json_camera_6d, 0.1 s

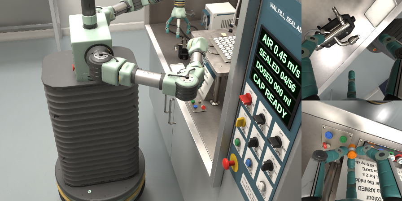R 210 -57 1715, -1 78 62, 2 -62 78, 20, tips 0 -18 146, 16 9 146, -16 8 146. L 157 -393 2028, -3 91 42, -7 41 -91, 121, tips 0 68 147, 59 -34 147, -59 -34 147. Base. Camera 1093, 1 -78 -62
{"right": {"position": [0.210, -0.057, 1.715], "rotation": [-1.000, -0.017, 0.008, 0.016, -0.621, 0.783], "gripper": 0.020, "thumb": [0.000, -0.018, 0.146], "index": [0.016, 0.009, 0.146], "middle": [-0.016, 0.008, 0.146]}, "left": {"position": [0.157, -0.393, 2.028], "rotation": [0.997, 0.055, -0.052, -0.070, 0.413, -0.908], "gripper": 0.121, "thumb": [0.000, 0.068, 0.147], "index": [0.059, -0.034, 0.147], "middle": [-0.059, -0.034, 0.147]}, "base": [0.000, 0.000, 0.000]}

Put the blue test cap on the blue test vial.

{"right": {"position": [0.215, -0.026, 1.677], "rotation": [-0.996, 0.049, -0.076, -0.090, -0.619, 0.780], "gripper": 0.023, "thumb": [0.000, -0.019, 0.146], "index": [0.017, 0.010, 0.146], "middle": [-0.017, 0.009, 0.146]}, "left": {"position": [0.157, -0.393, 2.027], "rotation": [0.997, 0.056, -0.052, -0.071, 0.414, -0.908], "gripper": 0.120, "thumb": [0.000, 0.069, 0.146], "index": [0.059, -0.033, 0.147], "middle": [-0.059, -0.035, 0.147]}, "base": [0.000, 0.000, 0.000]}
